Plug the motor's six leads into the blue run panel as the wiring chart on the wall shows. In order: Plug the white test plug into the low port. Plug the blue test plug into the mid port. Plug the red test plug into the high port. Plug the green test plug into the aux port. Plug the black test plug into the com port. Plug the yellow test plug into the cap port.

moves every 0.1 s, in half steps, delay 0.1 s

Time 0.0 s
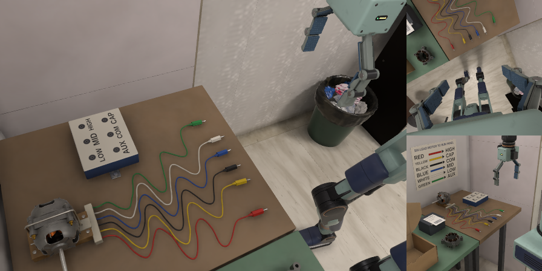C552 R572600366500600500475500597138e650491360

hold
B502498500
B507493500
B515486500
B522479500
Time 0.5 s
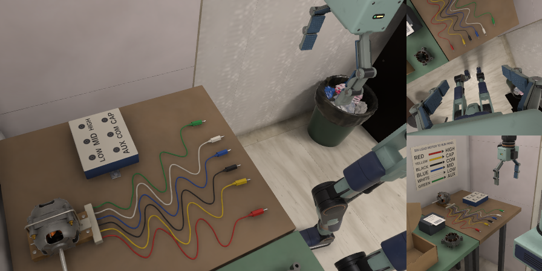C552 R569600368500600500475500597138e646490362

B528474501
B532470501
B536467501
B536466500
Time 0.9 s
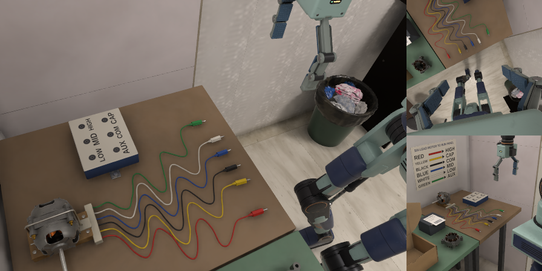C552 R552600377500600500475500597138e630490371

B536467500
B534469500
B530472501
B525476501
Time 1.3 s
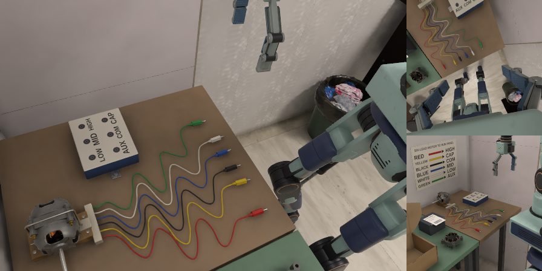C552 R534600386501600500475500597138e612491381

B519482500
B512489500
hold
hold
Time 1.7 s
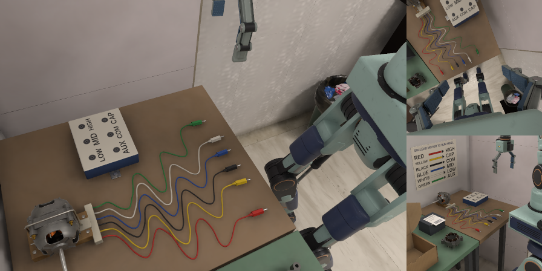C552 R527600390501600500475501597138e605491385

hold
hold
hold
hold
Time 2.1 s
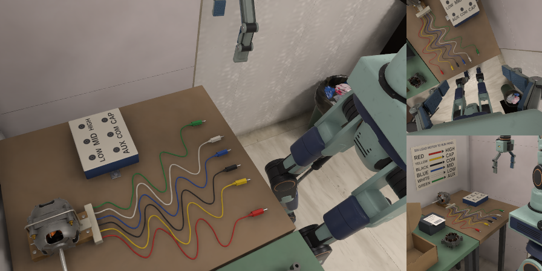C552 R528600390500600500475500597138e605491384

R500518497500500497460
R499540493502498493460
R500570487506496485460
R499592483510494478460
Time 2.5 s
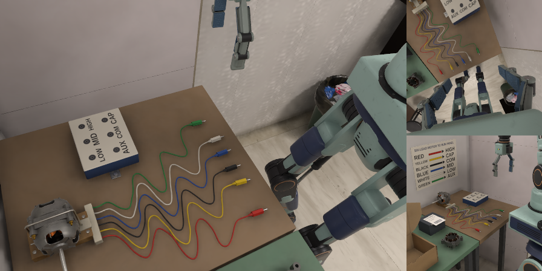C552 R528608389506600502474500596112e598493385

R499604480511492473460
R500604482513490468460
R501598486513490466460
R501588486513490466461
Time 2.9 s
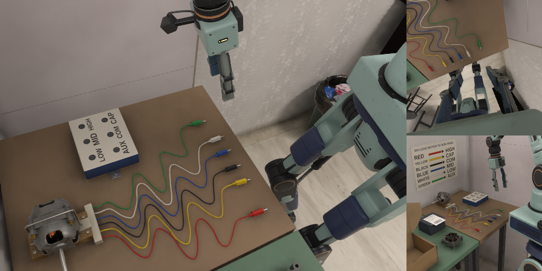C552 R528630385529595512467498594054e574507383

R503584487513490466500
R502580490514490467500
R502576493513490468500
R502576493513490468500
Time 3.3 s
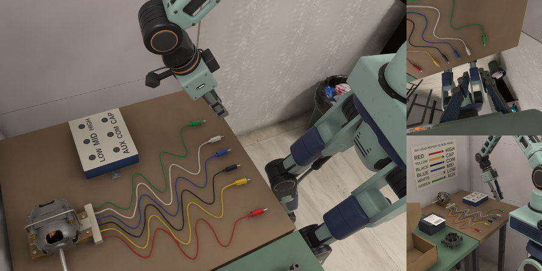C552 R528647383552582524460499592030e554529377

R502568496511490473500
R502558496509492477500
R502542499
R502532499
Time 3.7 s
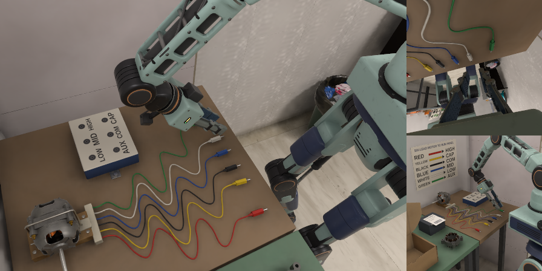C552 R528660382564570532455500589030e544549372

R500514500
hold
R499500498500500500500
R500500500
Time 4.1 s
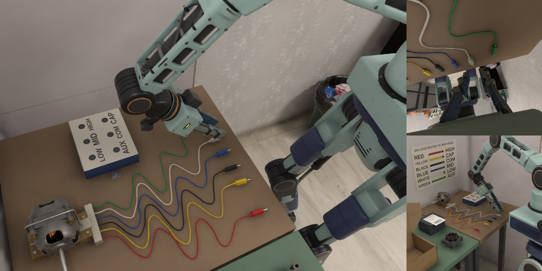C552 R528662382563571532455500589030e544550372

hold
hold
R499514498500498500500
R499528496
R499536496
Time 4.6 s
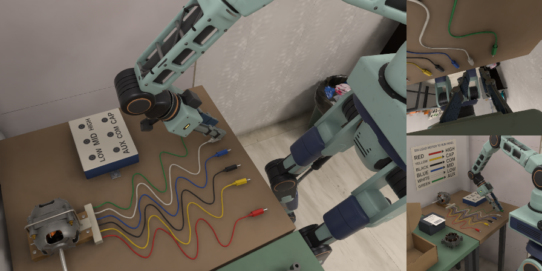C552 R528664382563571532454500589030e543552371

R499534498
R499526498
R499516498
R500508500
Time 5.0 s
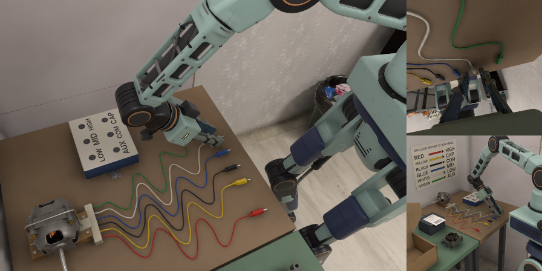C552 R528670381563570532454500589030e542557370

hold
hold
hold
R500500500500500500470
hold
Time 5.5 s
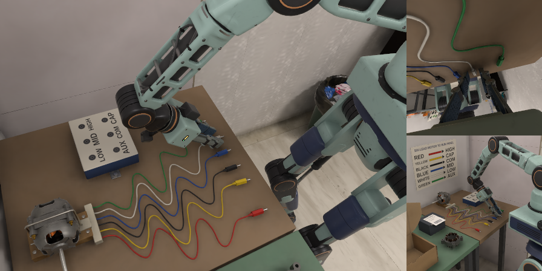C552 R528671381563571532454500589030e542557370

hold
hold
hold
hold
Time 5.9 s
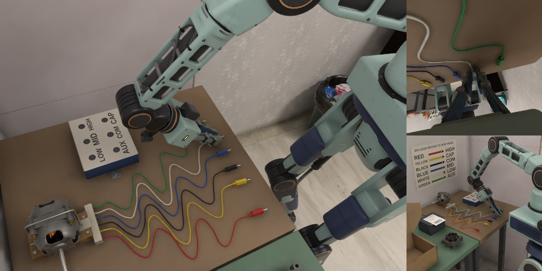C552 R528671381563571532454500589012e542557370

R499490498
R497474500500500503500
R489456496496502511500
R478440492492504522500
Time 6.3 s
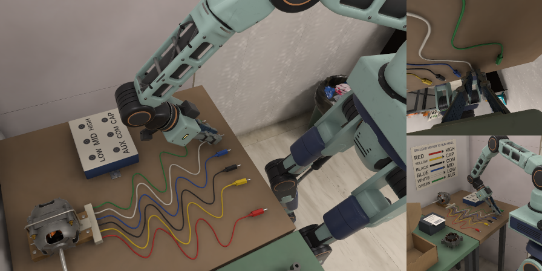C552 R527667381562572532454500589012e544551371

R464434488490506532500
R459440485489506533500
R452448483489506533500
R450458484490508535500
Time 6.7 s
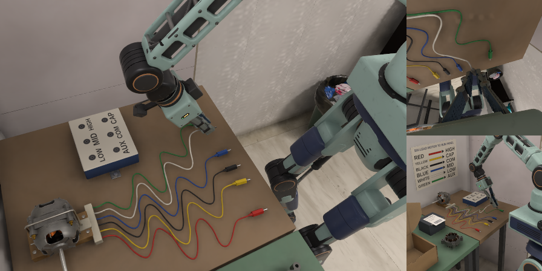C552 R520654378544586524458496591012e552532374

R446464482488508536500
R445466481487506537500
R442468481488506536500
R442472481488506536500
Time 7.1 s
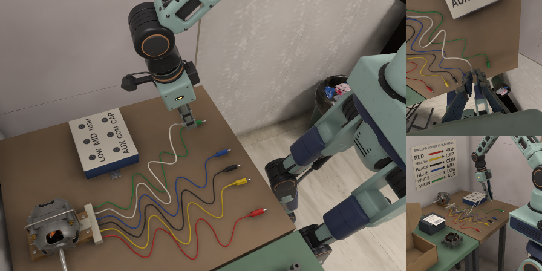C552 R508647375520597515464494593012e560520377

R441476479488506536500
R441480479488508536500
R441484479488508536500
R439486480488506536500
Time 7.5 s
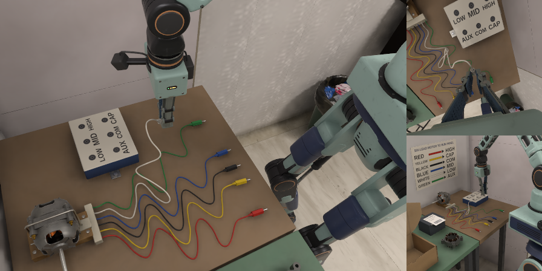C552 R495642370495600506472493596012e565514378

R441490482488506536500
R439492480488506539500
R441496479488506539500
R442500478488506536500
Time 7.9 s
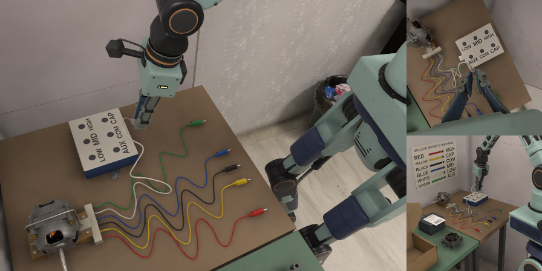C552 R482640366468595498478494597012e567513377

R444508479488506536500
R444514479488506536500
R446520482488508536500
R450528484490506535500
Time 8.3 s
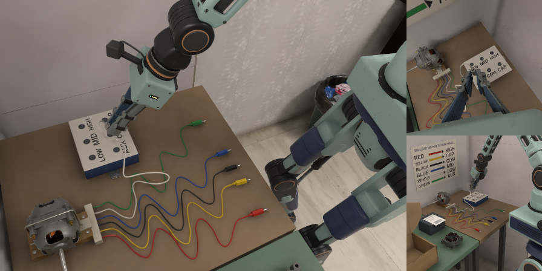C552 R469642362444582493484498599012e563517373

R462536485492504528500
R473546489496502517500e467550467
R482544494498502507500e473542473
R493534498e481528487
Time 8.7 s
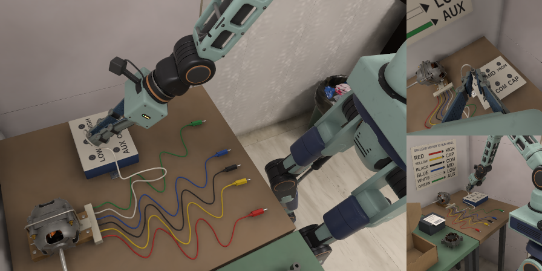C552 R461650359430571491487500599012e556527367

R497518500e491514495
Re497506500
hold
hold
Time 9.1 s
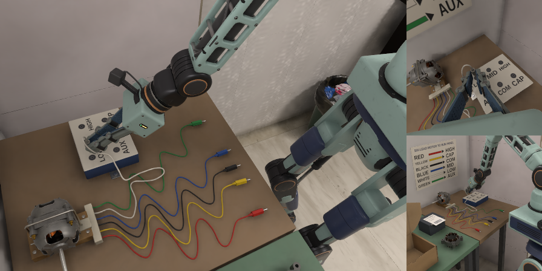C552 R461653359430571491488500599012e555529366

hold
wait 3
R502512499
R502522499
R502522499501500502500
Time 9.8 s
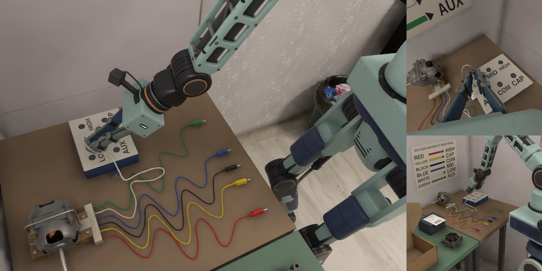C552 R461655359430571491487500599012e554530366

R500514500
R500510500
R500512500
R502514499
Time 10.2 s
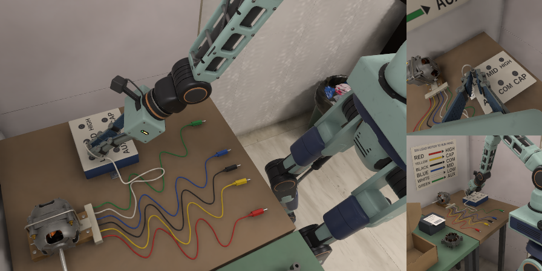C552 R461658359430571491488500599012e553532365

R503516500
R503520500
R503524500
R506524501
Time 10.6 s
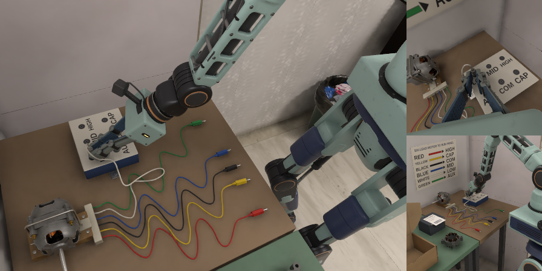C552 R461660359429570491487500599012e552534364

R506526501
hold
hold
R503506500
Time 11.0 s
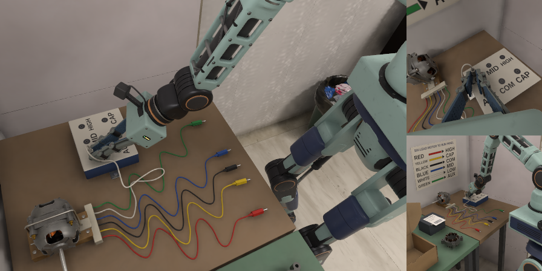C552 R461661359428569491487500599012e551536364

R500498500
R500496500
hold
hold
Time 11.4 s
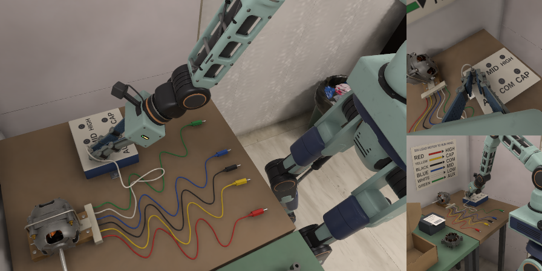C552 R461661359430571491487500599012e552535365

R500496500500500500518
hold
hold
hold
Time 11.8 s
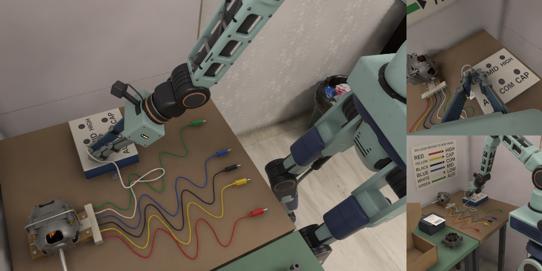C552 R461661359430571491488500599029e552534365

hold
hold
R506494501
R518484503
R538470505501498494500
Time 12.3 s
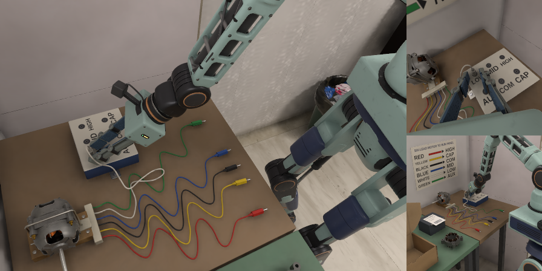C552 R462660359430571491488500599031e553532365

R562458508504498486500
R573454512506496476500
R574462511510494468500
R568470513512494464500
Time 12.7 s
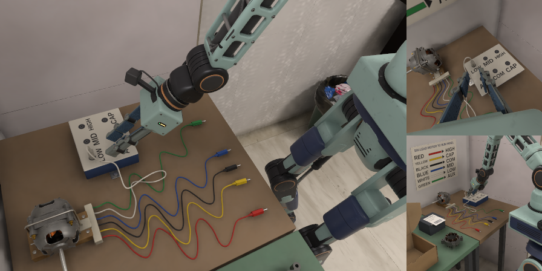C552 R475651361439579492485498599031e562518369

R566478510510494463500
R564482511512494461500
R561488511512494461500
R560490510510494463500
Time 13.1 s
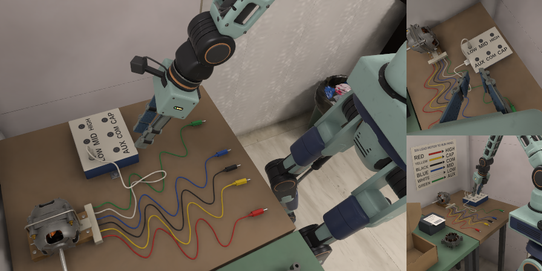C552 R489646363463593498480494598031e568512374

R559494511510494463500
R556496511510494463500
R556500511510494463500
R556504511512494461500
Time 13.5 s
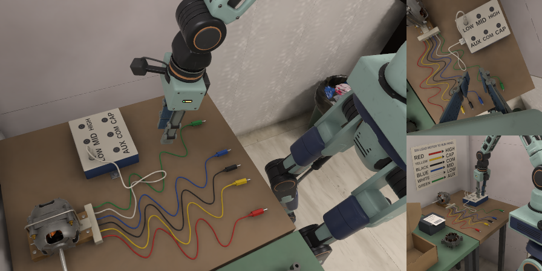C552 R502645365489599504473493596031e568512376

R552506509513494463500
R550508507512492464500
R549510509512494464500
R547514510512494464500
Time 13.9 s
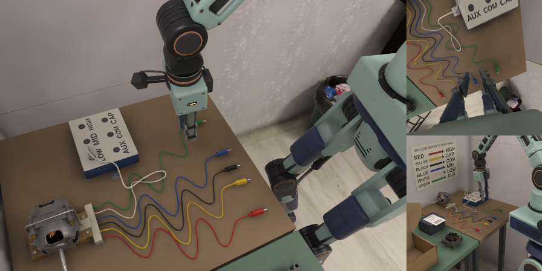C552 R514646367515598512467493594031e562517374

R546518508510494463500
R543522508510494463500
R542524509510494465500
R540530508511494467500
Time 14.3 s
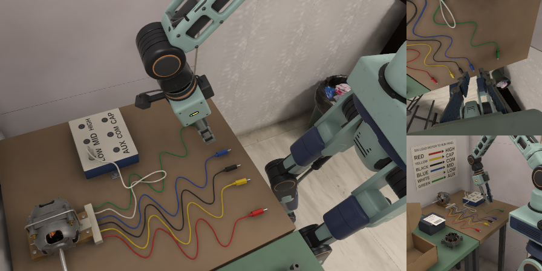C552 R523650369541589521461496592031e554528371

R538536508512494464500
R531542506511494467500
R522546505509496474500
R514542501504498483500
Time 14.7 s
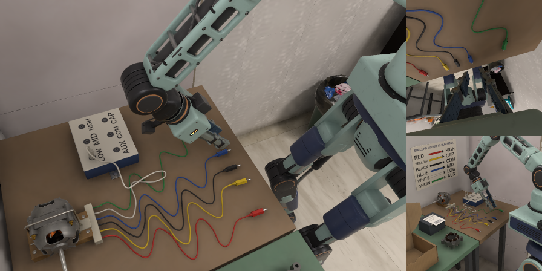C552 R531658370560574530456499590031e546545367

R508532501
R503520500
hold
hold
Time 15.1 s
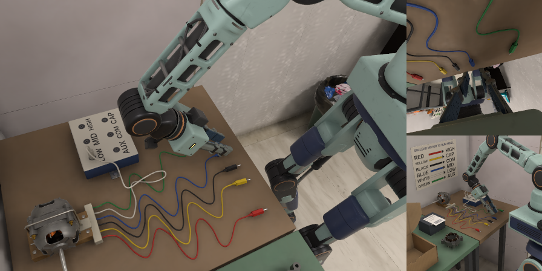C552 R532664370564571531456500590030e545550366

hold
hold
hold
R500512500500498500500
R500524500
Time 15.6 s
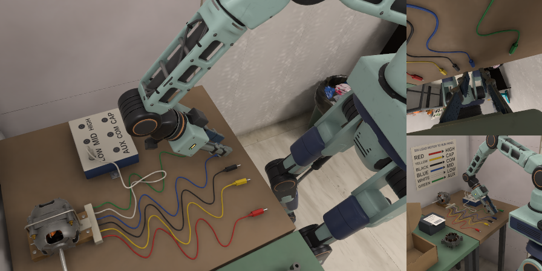C552 R532664370563571531456500590031e544551366

R500530500500498500500
R500528500500498500500
R500520500
R501512502
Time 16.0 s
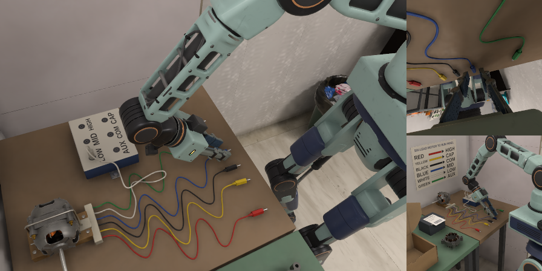C552 R532670370563571532454500589031e543555365

hold
R500502500
hold
hold
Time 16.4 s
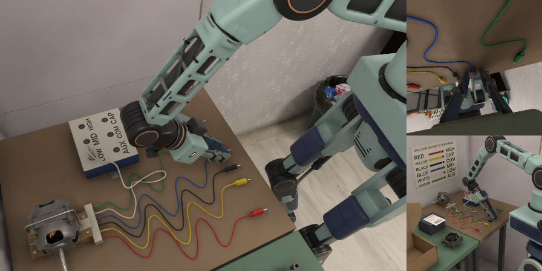C552 R532671370563571532454500589031e543556365

R500500500500500500470
hold
hold
hold
hold
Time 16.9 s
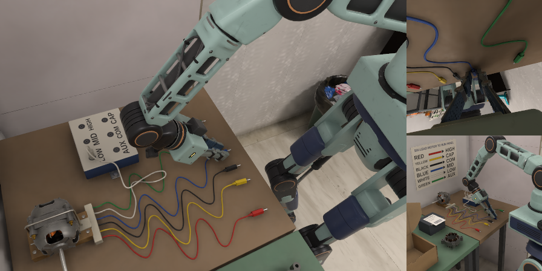C552 R532671370563571532454500589013e543556365

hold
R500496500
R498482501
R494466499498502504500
